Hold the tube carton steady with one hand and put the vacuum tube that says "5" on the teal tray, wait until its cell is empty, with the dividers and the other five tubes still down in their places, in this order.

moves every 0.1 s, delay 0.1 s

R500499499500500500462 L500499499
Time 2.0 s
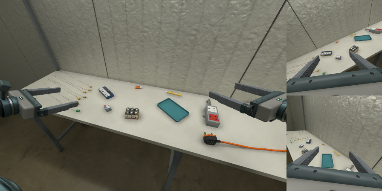C539 R581573349463526589592498539128e628628253 L414590360549541577581513442128e362624253

R495502500 L504501500500502500500
R487507503498499499500 L509505502499504501500
R473514507496497498500 L518511506498508502500
R459521512494496496500 L528517511497513502500
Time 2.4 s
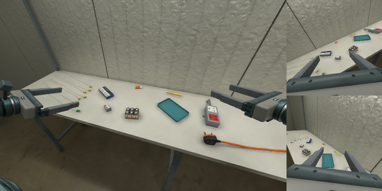C539 R578572349464528589592498538090e626627252 L415589361551541575579513440128e361623254

R447527515492495496500 L536523514496517503500
R440531517491494495500 L540526517496519503500
R437533517491494495500 L543528517496520503500
R436533517491494495500 L544528516496521503500
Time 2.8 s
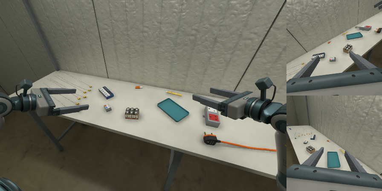C538 R561580359458537583589498546090e621626267 L425596367561546565568513427128e360618261

R436533517491494495500 L544528516496521503500
R436532517491494495500e457503533 L544528516495521504500
R437533517491494495500 L543529516495521504500
R437533517491494495500 L543528516495521504500
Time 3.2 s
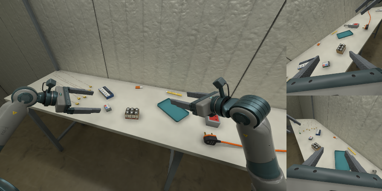C538 R540591365456548576586497552090e609627278 L440605373572551546548510413128e359613273

R437533517491494495500 L542528516496521503500
R437533516491494495500 L542528516496521503500
R437532516491494495500 L542528516496521503500
R438532516491494495500 L542528516496521504500
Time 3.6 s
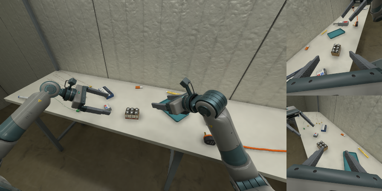C538 R519602370454558568582498557090e594627287 L453615379579556525526507404128e362608290

R438532516491494495500e454493523 L542527515496520504500
R440531516491494495500e453492521 L540525515496520504500
R448527514493495496500 L534521512496517503500
R458521510494496496500 L526516509497513503500
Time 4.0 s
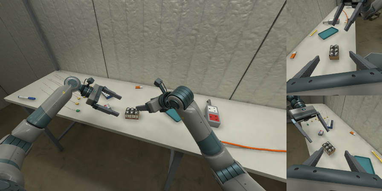C538 R499613376454567558578499563090e580624294 L466625384580560503503502400128e375611307

R473513506496497498500 L517510505499508502500
L510504502
R495501500
hold
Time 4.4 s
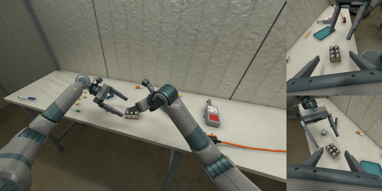C538 R490618378454571553576500565090e571622298 L472628386579561494493500400128e384612316

L500499499500500500500
L500499499
hold
hold
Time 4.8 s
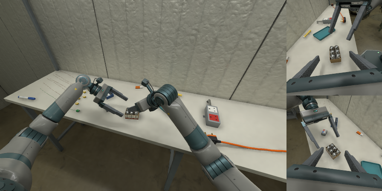C538 R489618378454571553576500566090e571622298 L471628387579561494493500400128e384612317

hold
R502499498 L501497498
R502498497 L501497497
hold
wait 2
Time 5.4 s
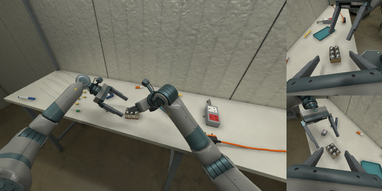C538 R490617378454571553576500566090e571622298 L472628386579561494493500400128e384612316

R500499499500500500460 L501500499500500500460
R499503500501500500460 L505509498500500500460
R497508502501500500460 L510519497500500500467
R494515503500500500478 L515529496
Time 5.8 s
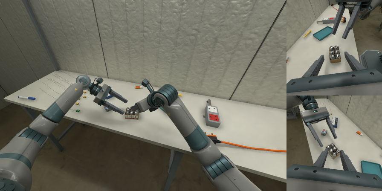C538 R489618378454571553576500566050e571622298 L472629386579561494493500400085e384612316

R493519505500500500500 L517533496e515519496
R493518505 L517530496
R494515504 L513523497
L509514498
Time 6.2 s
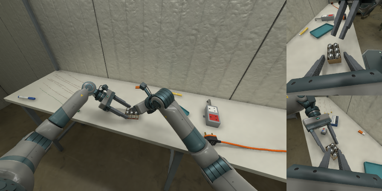C538 R487624380454571553576500566028e570624296 L477639386579561494492500400080e388617315

R498504500
R500501499
L501499499500500501473
hold
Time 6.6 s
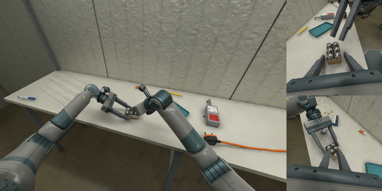C538 R486626380454571553575500566028e569625296 L479642385579561494493500400080e389619314

hold
hold
hold
hold
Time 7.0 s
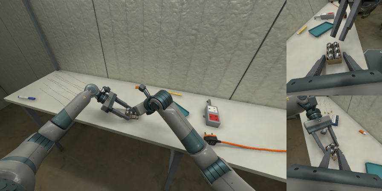C538 R486626380454571553576500566028e569625296 L479642385578562494493500400075e390619315

hold
hold
R493501503
R486503507
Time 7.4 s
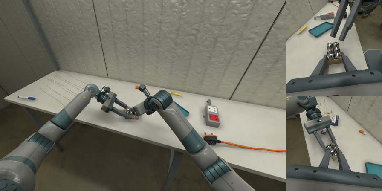C538 R486626380454571553576500566028e569625296 L479642385578562494493499400056e390619315

R482506509
R484509508e490495505
R490512504e499496504
R495513501e506497502
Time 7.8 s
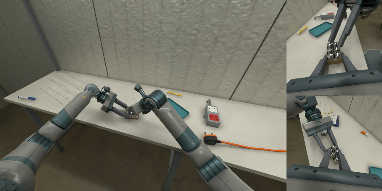C538 R481628383454571553576500566028e566624297 L479642385578562494493499400056e390619315

R499512499e507499500
R501510499
R501506499
hold
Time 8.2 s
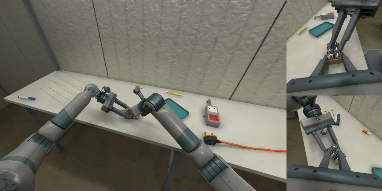C538 R480633383454571553576500565028e568624297 L479642385578562494493499400056e390619315

hold
R500499499500500500497
hold
R500499499500500500497
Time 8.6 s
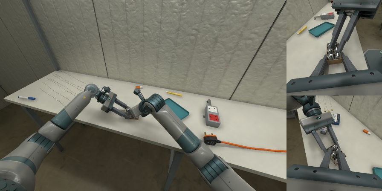C538 R480633384454571553576500566025e568624297 L479642385578562494493499400056e390619315

hold
R501499498500500500497
hold
hold
hold
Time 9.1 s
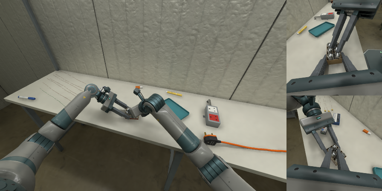C538 R480633383454571553576500566021e568624297 L479642385578562494493499400056e390619315

R501492499
R501486499
R500479499
R500475499
R500472499
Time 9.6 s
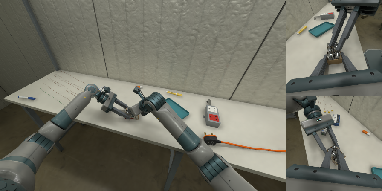C538 R480630383454571553576500566021e568622298 L479642385578562494493499400056e390619315

R501469499
R501469499
R501473498
R501481498
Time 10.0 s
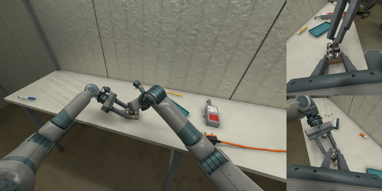C538 R480622384454571553576500566021e567618301 L479642385578562494493499400056e390619315

hold
hold
R500498499
hold
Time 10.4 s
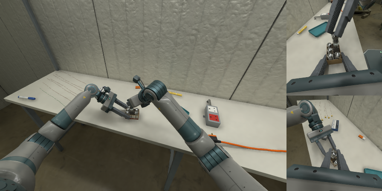C538 R480617383454571553576500566021e567616303 L479642385578562494493499400056e390619315

hold
R511498502501502500500
R524498505501503500500
R543497509500506500500e522502496
R557497513500507500500e529502494
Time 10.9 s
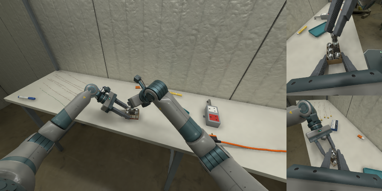C538 R483616384455571554577500564021e569616303 L479642385578562494493499400056e390619315

R566500515500508500500
R570504516500509500500
R571507516500509500500
R570508516500509500500
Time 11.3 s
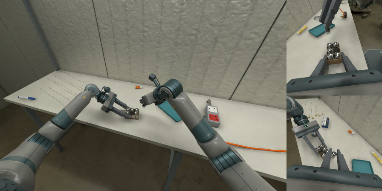C539 R504620387460571558582500557021e580620297 L481645383578562493491499400056e390622314

R570509516500509500500
R570510516500509500500e531502487
R571510516500510499500
R568511516500509499500
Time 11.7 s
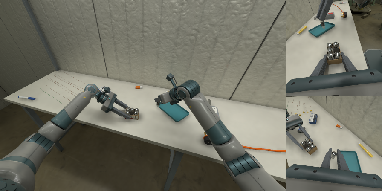C539 R526623392466571562588500548021e592620292 L480645383578562493491499400056e390622314

R558513513501508499500
R545518510501506500500
R528523505
R513526502
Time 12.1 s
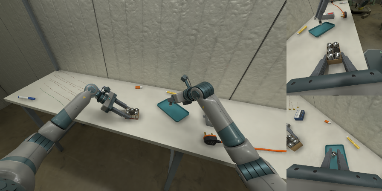C538 R544624401471571564591500541021e600618292 L479642385578562494493499400056e389619315

R505523499
R501517499
hold
hold
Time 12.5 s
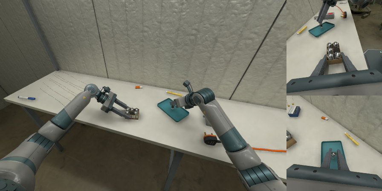C538 R547632401472571565592500540021e601621289 L479642385578562494493499400056e389619315

hold
R501500498500500500529
hold
hold
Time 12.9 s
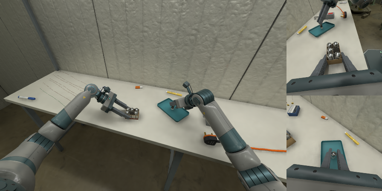C538 R547633402472570565592499540027e601621289 L479642385578562494493499400056e389619315

hold
R500497498
R502490495
R504480490 L500499499501500500536
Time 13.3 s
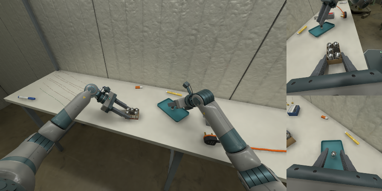C538 R547633401472571565592499540050e601622288 L479642385578562494493499400056e389619315

R508467482
R511458474e514491500
R514452468
R514451465 L500497498
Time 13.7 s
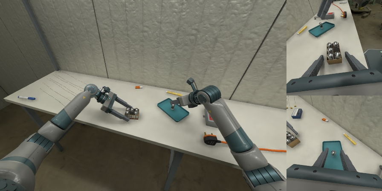C538 R549623396472570565592499540050e604620288 L478642385578562494493500400092e389619314

R513456469 L496489499
R510465475 L490478500
R507478484 L484466501
L478458501
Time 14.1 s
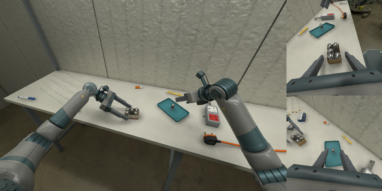C538 R553610387472570565592499540050e610616288 L476639386578562494493500400092e388618315

L472453501
L466452502
L466457502
L471466501
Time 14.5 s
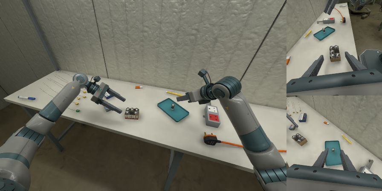C538 R554608385472571565592499540050e611614288 L469626386578562495493500400092e382610316

L482478500
L491488499
hold
hold
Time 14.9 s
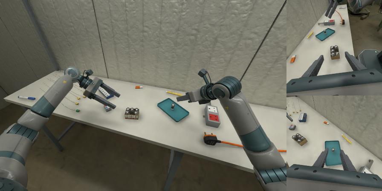C538 R554608385472571565592499540050e611614288 L461617387578562494493500400092e378605316

hold
hold
hold
L501499499
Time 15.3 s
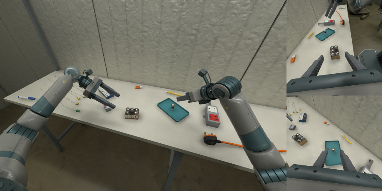C538 R554608385472571565592499540050e611614288 L461617387578562494493500400092e378605316

hold
hold
hold
hold
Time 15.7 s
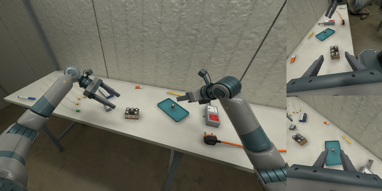C538 R554608385472571565592499540050e611614288 L461617387578562494493500400092e378605316

hold
hold
hold
hold
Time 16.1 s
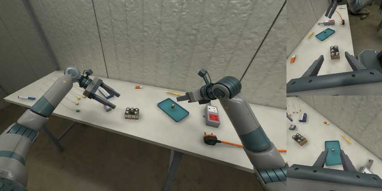C538 R554608385472571565592499540050e611614288 L461617387578562494493500400092e378605317

hold
hold
hold
hold
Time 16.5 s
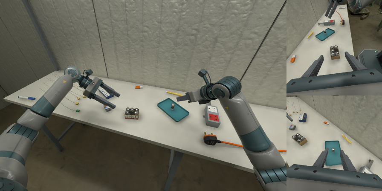C538 R554608385472571565592499540050e611614288 L461617387578562494493500400092e378605317

done
